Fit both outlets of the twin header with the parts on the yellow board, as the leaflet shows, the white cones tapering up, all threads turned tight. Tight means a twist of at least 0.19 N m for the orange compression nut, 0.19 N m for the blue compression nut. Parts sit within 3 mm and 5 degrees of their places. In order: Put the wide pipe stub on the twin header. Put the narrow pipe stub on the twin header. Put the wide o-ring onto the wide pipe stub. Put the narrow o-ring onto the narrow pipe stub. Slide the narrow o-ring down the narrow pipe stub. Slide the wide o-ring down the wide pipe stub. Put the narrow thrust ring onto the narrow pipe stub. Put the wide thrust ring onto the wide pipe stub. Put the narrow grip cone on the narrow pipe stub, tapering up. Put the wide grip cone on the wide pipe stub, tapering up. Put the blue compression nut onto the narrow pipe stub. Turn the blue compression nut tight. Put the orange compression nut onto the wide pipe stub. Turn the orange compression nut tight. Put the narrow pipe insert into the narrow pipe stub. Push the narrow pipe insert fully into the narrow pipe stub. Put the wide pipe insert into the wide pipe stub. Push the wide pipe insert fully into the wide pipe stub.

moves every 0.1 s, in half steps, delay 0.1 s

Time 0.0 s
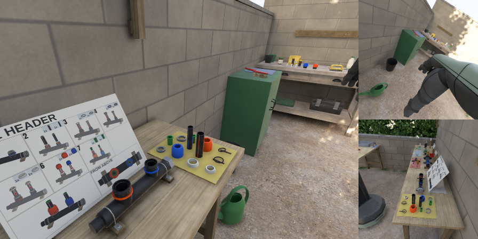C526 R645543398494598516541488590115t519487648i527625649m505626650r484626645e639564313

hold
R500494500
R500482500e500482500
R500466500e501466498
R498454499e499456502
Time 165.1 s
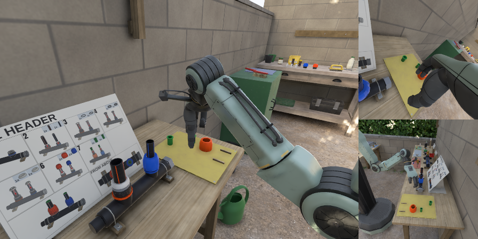C526 R514584387500600499504501600074t519510649i531603650m508603650r487548580e569569305

R568528582500484500500
R559530586500484500500
R552532591503486500500
R547536590503488500500
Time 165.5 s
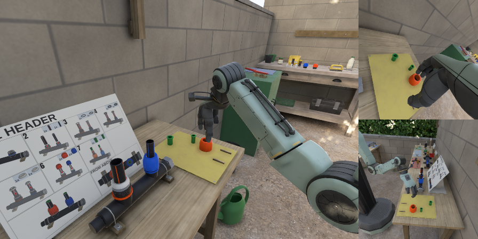C526 R528590406500600499492501600074t519510649i531603650m508603650r487548580e577569310

R540540585503490500500
R529540573503490500500
R518538549
R509528526502498499500
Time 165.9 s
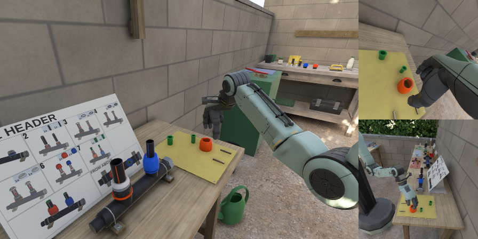C526 R536599423500600499484501599074t519510649i531603650m508603650r487548580e580566319

R502514509
R498502501501500502500
hold
hold
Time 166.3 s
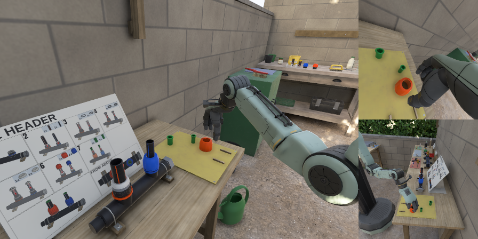C526 R537601425500600500483500599074t519510649i531603650m508603650r487548580e581566320

R494514499
R489528498
R483542497
R480548497502500499500
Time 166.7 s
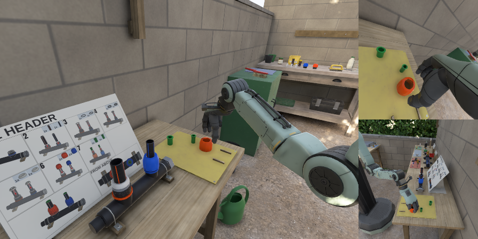C526 R535605425500600500483500599074t519510649i531603650m508603650r487548580e580566320

R485542496
R489532498
R492522499
R493514498
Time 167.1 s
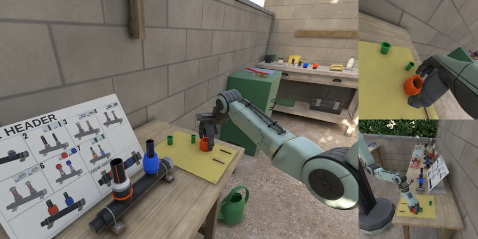C526 R532614424500600500483500599074t519510649i531603650m508603650r487548580e579566319

R496506498
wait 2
Rt500502500i500499500m500498500
Rt500505500i500496500m500495500
hold
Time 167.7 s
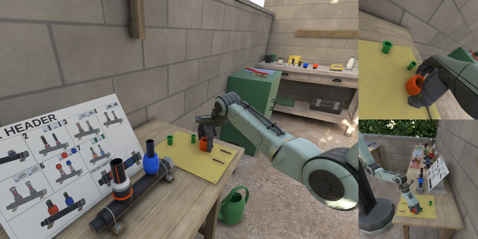C526 R532615424500600500483500599073t519511649i531602650m508602650r487548580e579566318

Rt500504500i500496500m500495500
Rt500504500i500495500m500495500
Ri500495500m500494500
Rt500503500i500495500m500494500
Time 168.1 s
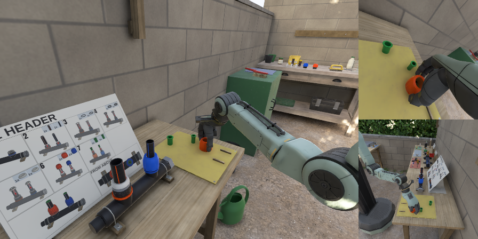C526 R532615424500600500483500599061t520516649i531597650m508596650r487548580e579566318

Rt500504500i500495500m500494500
Rt500504500i500495500m500494500
Rt500499500i500494500m500499500
Ri500494500
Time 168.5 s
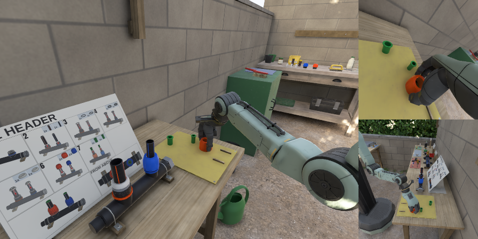C526 R532615424500600500483500599054t520517649i531591650m508590651r487548580e579566318

Rt500505499i500498499m500497498
Rt501512499i499498499m500494498r500500497
Rt501517498i499497499m500493498r500500496
Rt501515498i499495499
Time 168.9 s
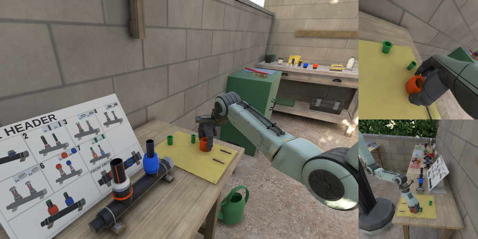C526 R532615424500600500483500599053t520518649i531590650m508589650r487548578e579566318

R500494500i499494499r500500496
R500484500m500492498
R499472498500496500500r500500497
R495464494500492500500r500501497
